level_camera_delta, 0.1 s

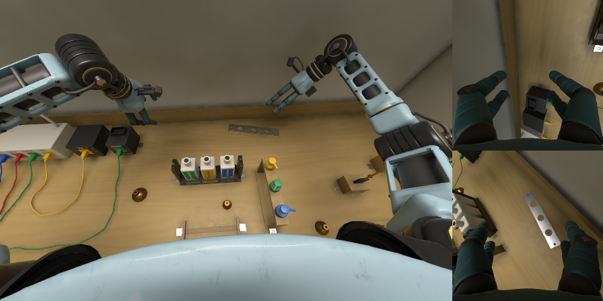R 201 398 470, -57 82 2, 52 34 78, 112, tips 19 -66 131, 19 66 131, -19 66 131, -19 -66 131. L -255 349 372, -2 90 43, 5 43 -90, 66, tips 19 41 131, 19 -42 131, -19 -42 131, -19 41 131. Base. Camera 599, 0 85 53, 100 0 0

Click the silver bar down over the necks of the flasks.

R447490506509462475500t500500500i500500500m500500500r500500500 L500500500500500500499t500501500m500500500r500500500 B500500500
